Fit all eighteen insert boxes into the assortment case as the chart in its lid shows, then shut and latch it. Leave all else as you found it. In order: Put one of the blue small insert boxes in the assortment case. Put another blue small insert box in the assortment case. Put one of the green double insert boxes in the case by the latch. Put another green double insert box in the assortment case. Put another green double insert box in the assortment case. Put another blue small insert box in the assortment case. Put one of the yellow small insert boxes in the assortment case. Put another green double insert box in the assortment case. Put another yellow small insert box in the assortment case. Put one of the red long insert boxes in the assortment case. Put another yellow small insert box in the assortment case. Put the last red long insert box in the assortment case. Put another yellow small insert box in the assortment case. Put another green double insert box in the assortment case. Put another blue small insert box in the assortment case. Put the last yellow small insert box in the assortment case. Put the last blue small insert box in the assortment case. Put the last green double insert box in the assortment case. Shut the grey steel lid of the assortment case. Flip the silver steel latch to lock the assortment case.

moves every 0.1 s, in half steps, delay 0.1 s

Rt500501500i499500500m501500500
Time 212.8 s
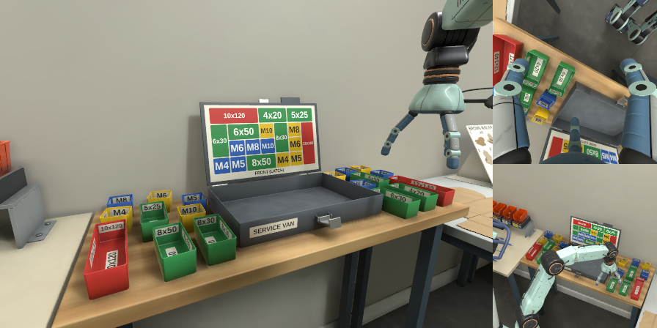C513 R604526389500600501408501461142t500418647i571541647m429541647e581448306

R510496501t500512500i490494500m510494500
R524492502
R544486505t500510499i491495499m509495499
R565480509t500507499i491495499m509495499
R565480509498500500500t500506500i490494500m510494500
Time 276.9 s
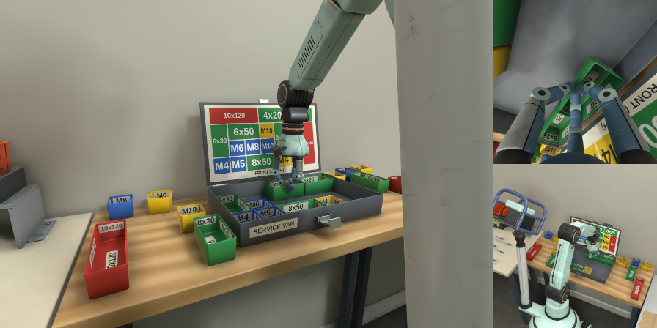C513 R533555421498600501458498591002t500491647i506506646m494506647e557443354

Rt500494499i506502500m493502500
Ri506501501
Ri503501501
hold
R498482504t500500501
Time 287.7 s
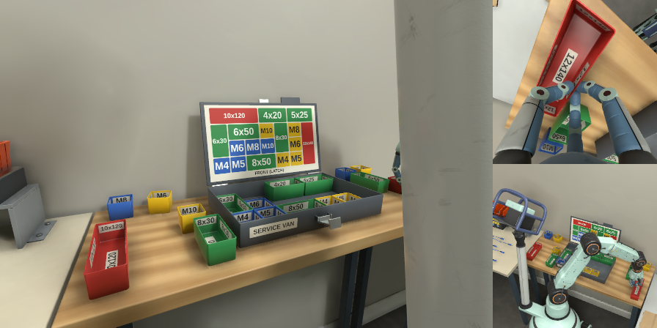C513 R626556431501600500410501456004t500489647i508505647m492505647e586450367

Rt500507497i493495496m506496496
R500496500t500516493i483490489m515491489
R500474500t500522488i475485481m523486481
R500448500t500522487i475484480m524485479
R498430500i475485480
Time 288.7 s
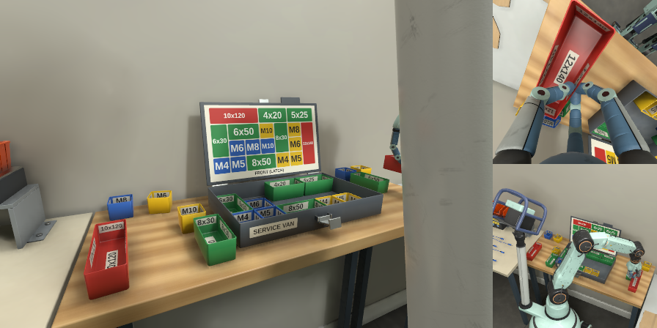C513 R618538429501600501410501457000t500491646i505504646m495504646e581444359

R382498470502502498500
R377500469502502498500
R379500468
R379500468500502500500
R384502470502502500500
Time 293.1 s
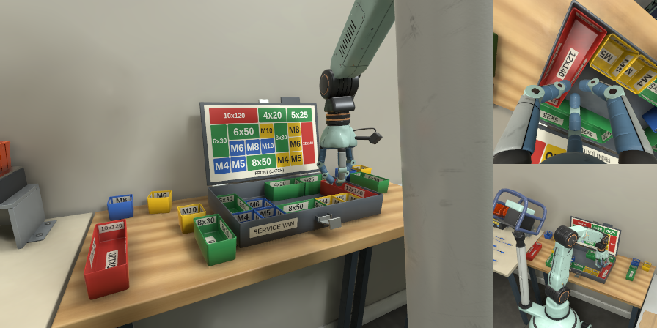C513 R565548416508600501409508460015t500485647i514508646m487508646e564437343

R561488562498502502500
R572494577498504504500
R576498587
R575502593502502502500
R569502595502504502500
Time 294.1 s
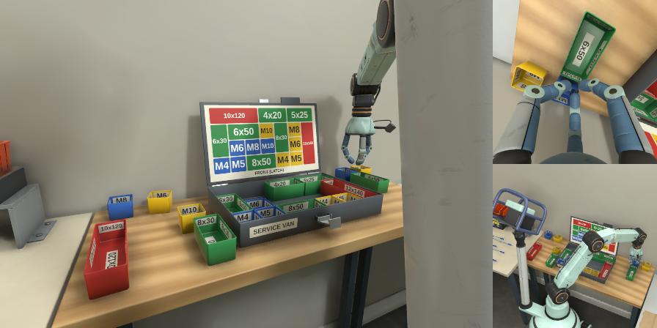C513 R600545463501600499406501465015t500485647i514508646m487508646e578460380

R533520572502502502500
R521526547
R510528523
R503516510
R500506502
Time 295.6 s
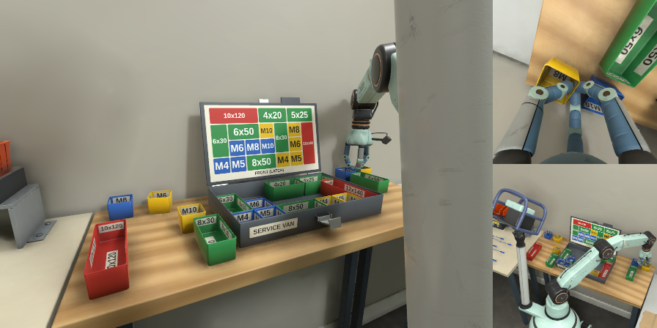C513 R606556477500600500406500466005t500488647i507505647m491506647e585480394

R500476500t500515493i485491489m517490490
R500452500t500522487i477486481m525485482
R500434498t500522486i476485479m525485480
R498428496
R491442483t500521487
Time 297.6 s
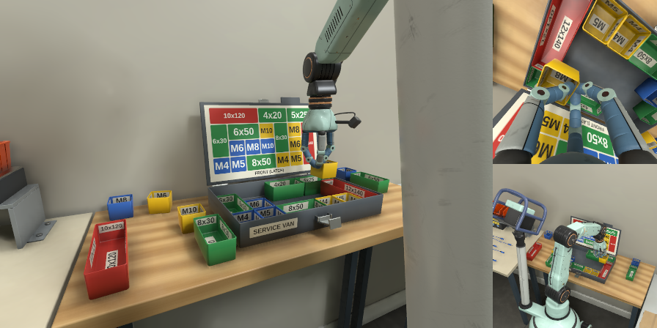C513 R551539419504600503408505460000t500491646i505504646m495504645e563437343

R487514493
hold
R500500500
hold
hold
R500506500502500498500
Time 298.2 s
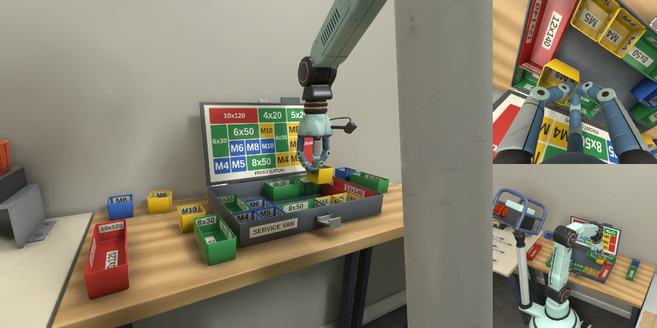C513 R548542417504600502408504460000t500491646i505504646m495504645e562437342

R500514498504502496500
R500518498
R502522500500502498500
R502526500
R500532502
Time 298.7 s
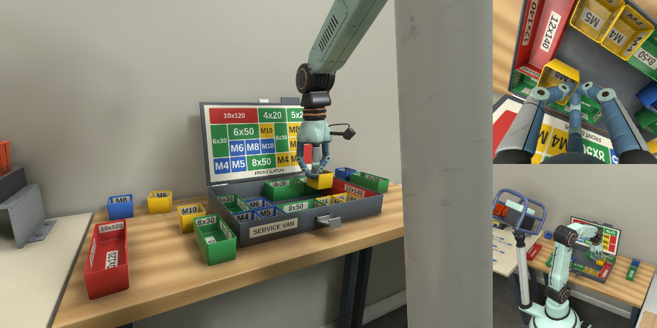C513 R549546417506600503408507462000t500491646i505504646m495504645e562438343

R502534504
R502532506
R502526504
R500520502
R500510500
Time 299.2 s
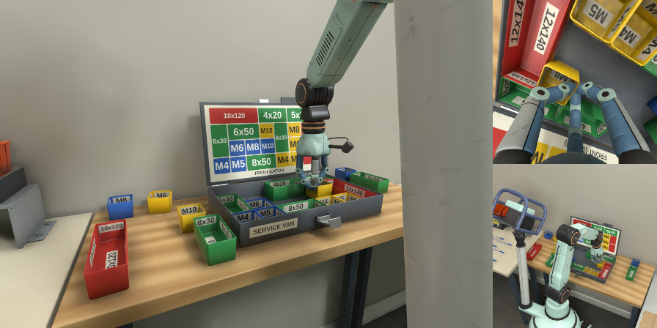C513 R549554418506600503408507462000t500491646i505504646m495504645e560440349

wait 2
Rt500511494i487492491m513492491
Rt500499500i499500500m501500500
Rt500498500i502501500m498501500
Rt500496500i503502500m497502500
Rt500495500i506503500m495502500
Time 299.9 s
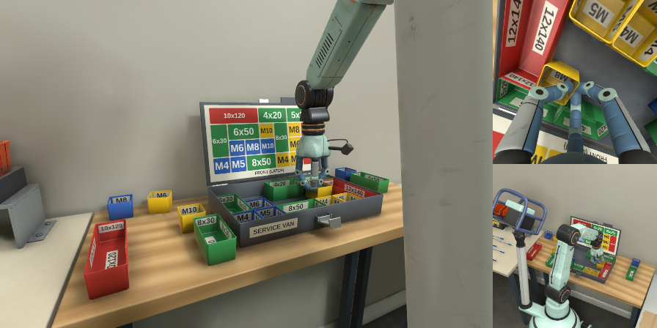C513 R549555418506600503408507462004t500488647i507506646m493506646e560440349

Rt500495500i506502500m495502500
Rt500498500m495501501
hold
R498488500
R494468498
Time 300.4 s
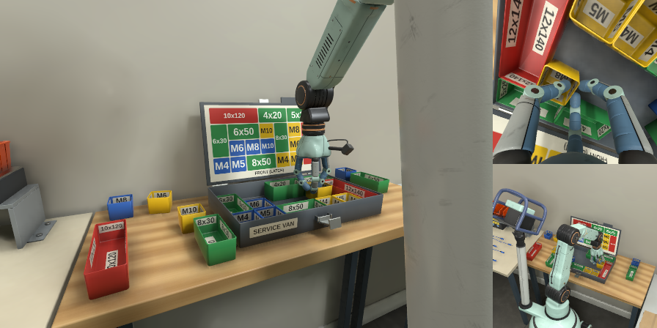C513 R549555418506600503408507462015t500484647i513508646m488508646e560440349

R487458493
R483460487
R464470476500498502500
R437484458
R416492444
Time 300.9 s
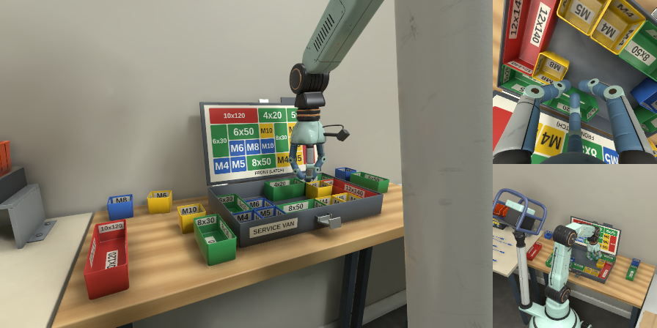C513 R542545414505600504408506461015t500484647i513508646m487508647e561437343

R405496437498498502500
R401500433
R399502431498498502500
R399500431
R399500431496498502500
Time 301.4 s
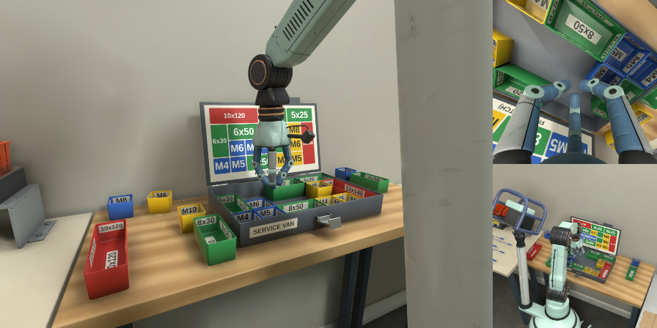C513 R516545396505600504409506459015t500484647i513508646m487508647e559436337

R399502431496498504500
R399502431
R399500433498498504500
R399502431
R397502431498498502500
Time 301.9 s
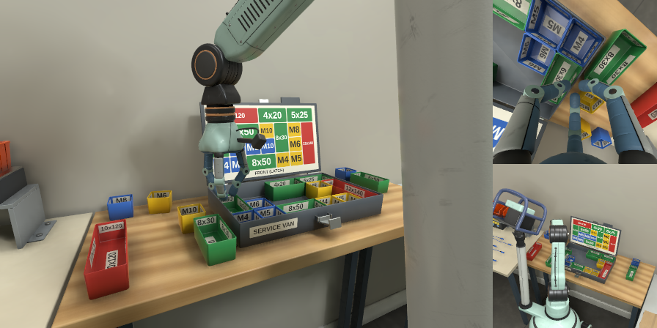C513 R488545377503600503409504458015t500484647i513508646m487508647e552438339

R397502431
R397502431496498504500
R399500431
R399500433
R397502433498498502500
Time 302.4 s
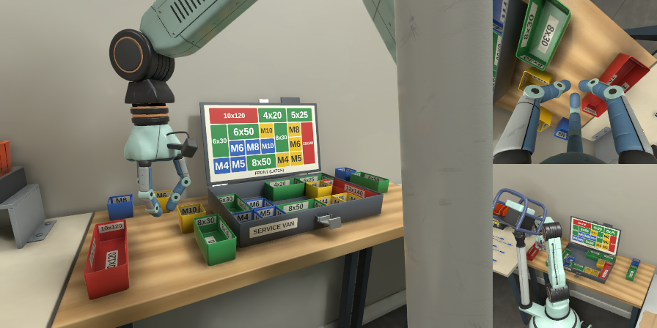C513 R460545358502600501410502457015t500484647i513508646m487508647e536443339

R405508437
R422516447498498504500
R443524462
R468530478
R485526491
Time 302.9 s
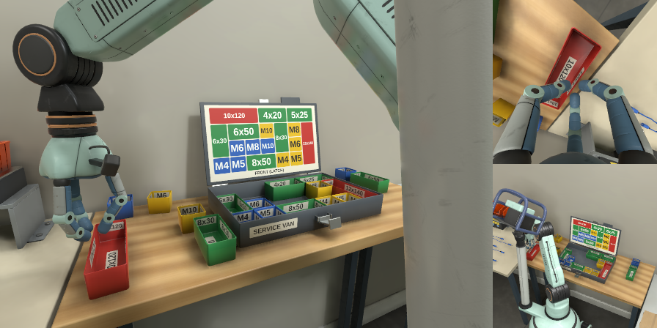C513 R439549344500600501411501455015t500484647i513508646m487508647e519452335

R496512498
hold
hold
R502516500t500505500i496498500m504497500
R502532498
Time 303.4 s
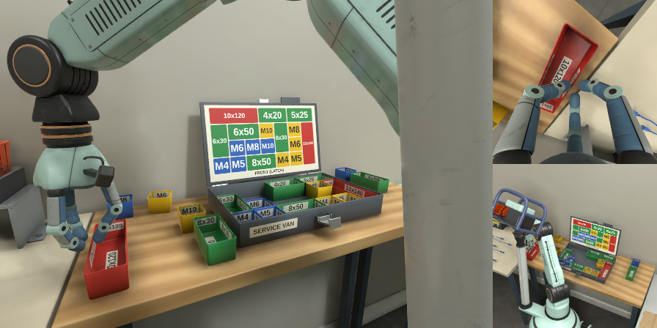C513 R438551343500600500411500455015t500484647i513508646m487508647e517454335

R502530498t500505500i496498500m505497500
R500516500t500505500i496497500m505498500
Rt500500499i496497500m501500500
R500502500t500499499i496497500
Rt500502499m501498499
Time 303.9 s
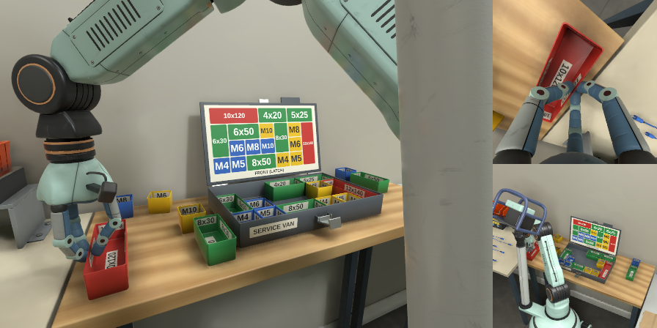C513 R438556343500600500411500455005t500488647i508505647m492506647e515455335

R500498500t500511496i490494493m511493493
R500478500t500518491i482489485m521488486
R500454500t500523486i476485478m526484479
R500434500498496500500i477485480m525485480
R504426502498490500500t500521487
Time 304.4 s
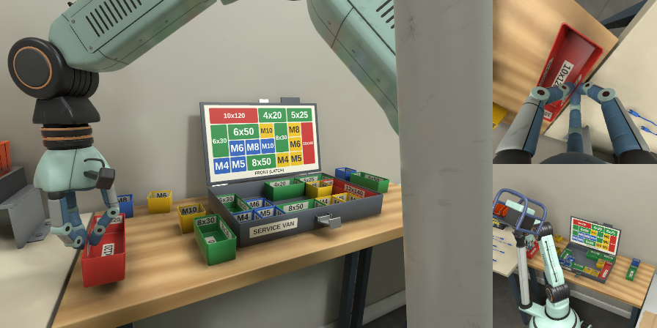C513 R438550343500600500411500455000t500491646i505504645m495504646e517454335

R517440509500484498500
R533460516502478498500
R554478528500468498500
R573488541500460498500
R584494556500454498500
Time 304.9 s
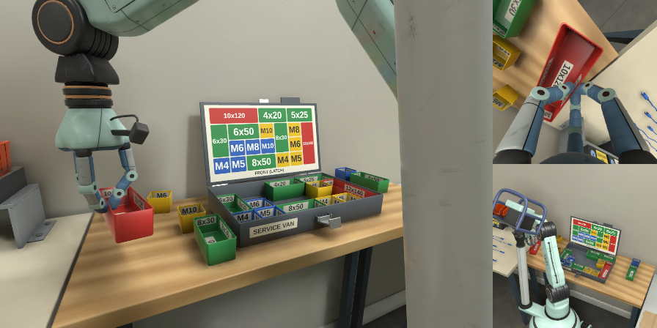C513 R447538348500600500423500436000t500491646i505504645m495504646e526447335

R587498570502452498500
R586500578502450498500
R582500582502448498500
R578500587502446498500
R578500587502448498500
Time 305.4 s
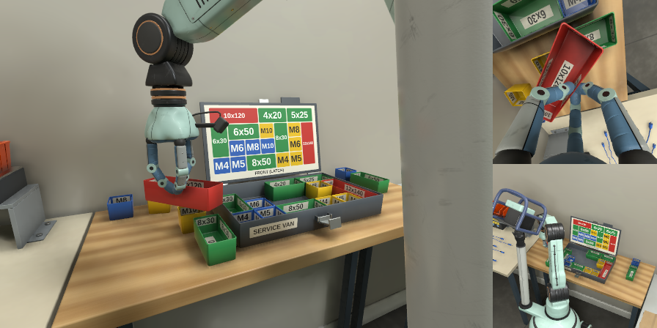C513 R471537368501600501461502408000t500491646i505504645m495504646e543440338

R576500587502448498500
R574498587504448498500
R574500589504448500500
R576500589502448500500
R572504585504450498500
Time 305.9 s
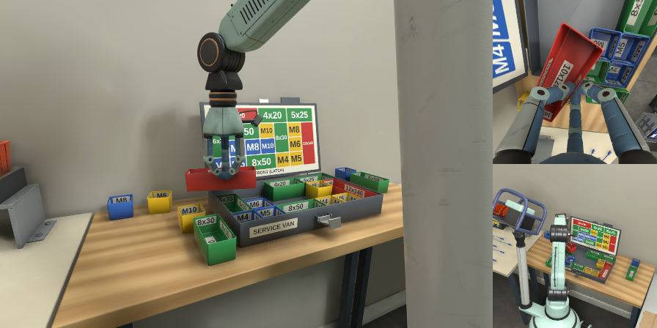C513 R492537392500600503510503401000t500491646i505504645m495504646e552438340

R561508574504456498500
R542516553502466500500
R522520529502478500500
R509514511
hold
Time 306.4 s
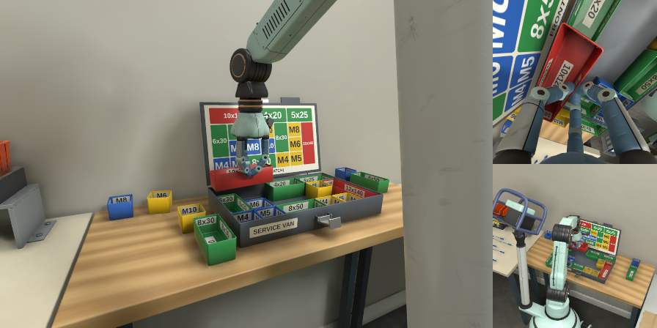C513 R504541407499600505540505409000t500491646i505504645m495504646e554439344

hold
hold
R500502498502500504500
R500504498505500508500
R502510500
R502518500500500502500
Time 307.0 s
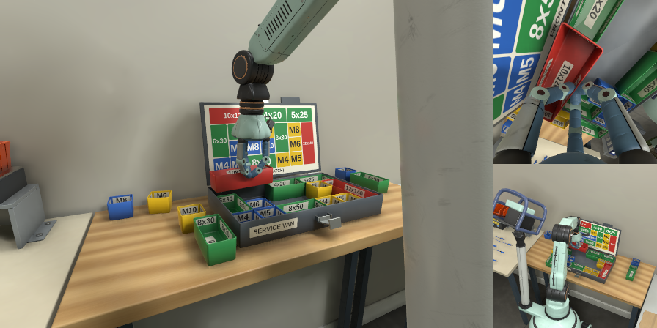C513 R504542407497600507540508409000t500491646i505504645m495504646e554439343

R498514500500500502500
R496504498
hold
R498500498
R498506500
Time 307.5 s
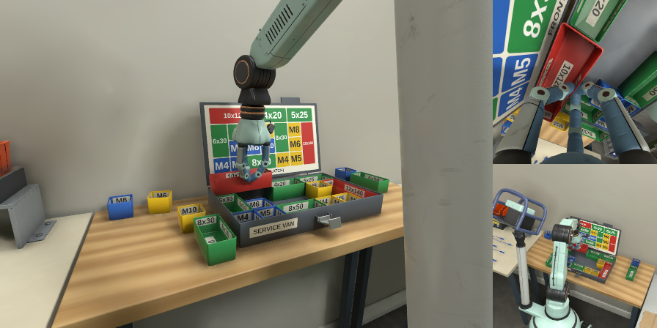C513 R504544407495600507540509409000t500491646i505504645m495504646e554439344

R500514500498500502500
R502536502
R502554504500500502500
R500546504
R502526500
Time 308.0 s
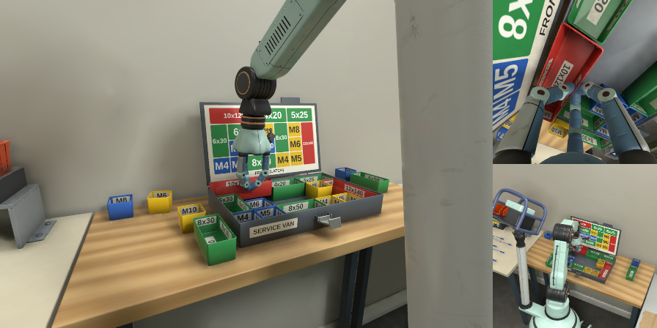C513 R504552407494600507540508409000t500491646i505504645m495504646e552441347

R500510500
R500502500
hold
R500500500
Rt500516491i482489487m519488487
Rt500506497i494496496m507496496
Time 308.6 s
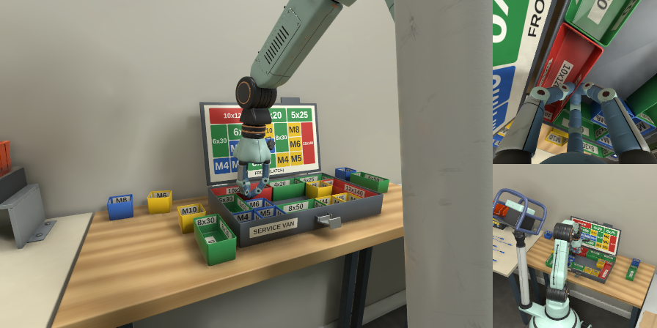C513 R504555407494600507540509409000t500491646i505504646m495504646e551442348

Rt500499500i501500500m499500500
Rt500497500i502501500m497501500
Rt500495500i504502500m496502500
Rt500495500i505502500m495502500
Ri506502500m494502500
Rt500499500
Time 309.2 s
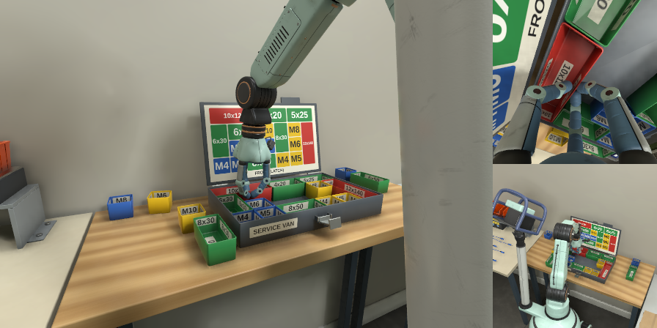C513 R504555407494600507540509409009t500485647i509507646m491507646e551442348

R500496500
R502478496i501500501
R501460492500502500500
R493458490498504498500
R477466490498504498500
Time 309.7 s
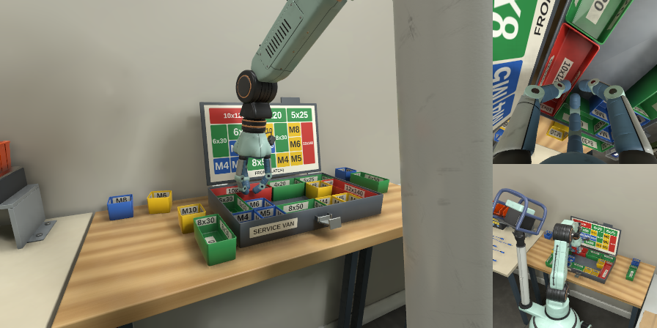C513 R504550406494600507540509409016t500484647i514508647m486508646e553440346

R445478482498506498500
R416488472498510498500
R395496467496512496500
R387498466496512498500
R383500468496512498500
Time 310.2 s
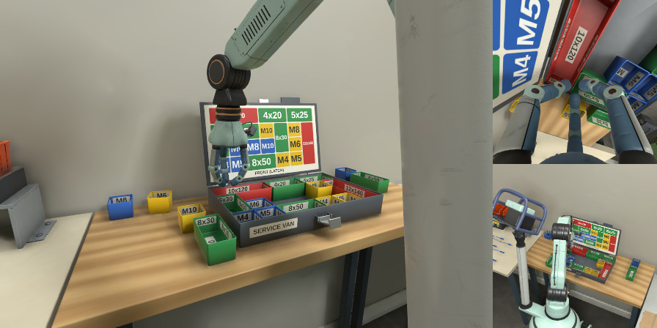C513 R487545400497600505533506406016t500484647i514508647m486508646e546442347

R384502474496512498500
R387502488496512498500
R394502501496512500500
R413510512496510500500
R433518517498508500500
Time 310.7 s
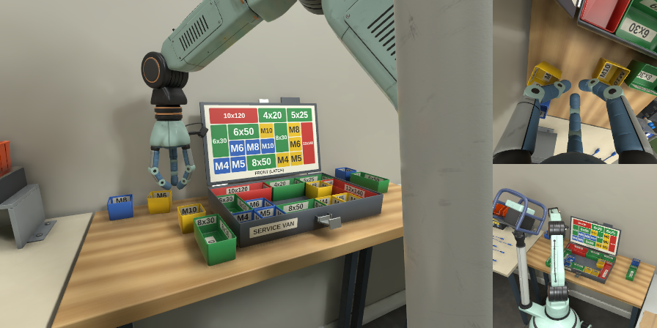C513 R456545395500600502521501402016t500484647i514508647m486508646e526454352

R457526513498506500500
R478530508
R492520505500502502500
hold
hold
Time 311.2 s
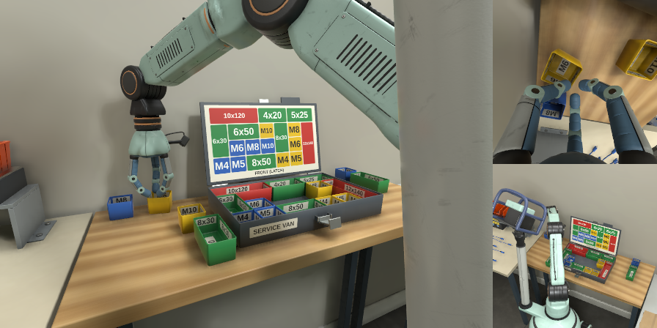C513 R445551398500600500516500401016t500484647i514508647m486508646e517464356

hold
R500518500t500505500i495497500m503498501
R500534500
R500530500t500505500i495497500m504498500
R500516500t500505500i495497500m505497500
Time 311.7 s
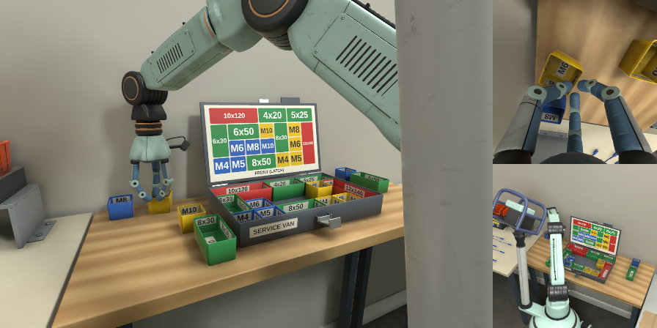C513 R445554398500600500516500401010t500488647i511506647m488507647e516465357

Rt500500499i499499500m505497500
Rt500499499m505497499
Rt500502499i498498499m504497499
R500496500t500511496i488492493m510493493
R500476500t500518491i479487485m519488486
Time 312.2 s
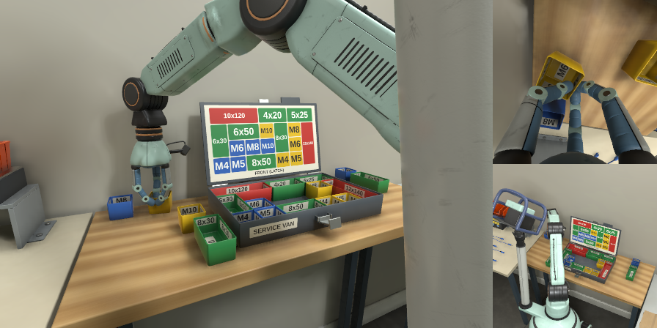C513 R445557398500600500516500401004t500488647i508505647m493505647e516465357

R500452500t500523486i473484478m525485478
R502434500500504500500i475485479m524485479
R506428500500508500500
R520442497500512500500m523486480
R538462493500516502500
